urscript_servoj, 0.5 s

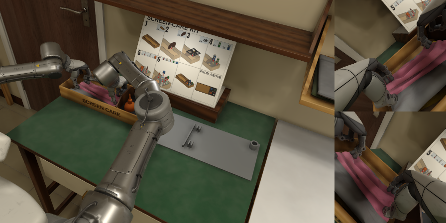R joints 99 22 -86 57 -108 60 -123, 763 97 32, 4 -1 -100, 99 12 4, 43, tips 14 21 134, 25 79 135, 7 81 135, -11 44 71. L joints 67 62 -60 96 61 -61 41, 774 290 34, 4 0 -100, -98 19 -4, 37, tips 14 -24 134, 26 -77 135, 7 -78 136, -11 -43 71. Torso joints 498. Base. Camera -63 -428 800, 72 24 -65, 39 -92 9
servoj([1.7326, 0.3754, -1.5005, 0.9968, -1.8776, 1.0557, -2.1451]) # right
rq_move(150) # right
set_thumb([0.014, 0.021, 0.134]) # right
set_index([0.025, 0.079, 0.135]) # right
set_middle([0.007, 0.081, 0.135]) # right
set_ring([-0.011, 0.044, 0.071]) # right
servoj([1.1690, 1.0762, -1.0402, 1.6679, 1.0697, -1.0650, 0.7229]) # left
rq_move(163) # left
set_thumb([0.014, -0.024, 0.134]) # left
set_index([0.026, -0.077, 0.135]) # left
set_middle([0.007, -0.078, 0.136]) # left
set_ring([-0.011, -0.043, 0.071]) # left
set_torso([0.498])
set_base([0.000, 0.000, 0.0000])

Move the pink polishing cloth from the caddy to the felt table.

servoj([1.7404, 0.3813, -1.4988, 1.0099, -1.8760, 1.0629, -2.1381]) # right
rq_move(164) # right
set_thumb([0.014, 0.024, 0.134]) # right
set_index([0.026, 0.077, 0.135]) # right
set_middle([0.007, 0.078, 0.135]) # right
servoj([1.1972, 1.0753, -1.0636, 1.6482, 1.0899, -1.0561, 0.7171]) # left
rq_move(193) # left
set_thumb([0.015, -0.032, 0.133]) # left
set_index([0.026, -0.071, 0.134]) # left
set_middle([0.007, -0.069, 0.135]) # left
set_torso([0.497])
set_base([0.000, 0.000, -0.0003])
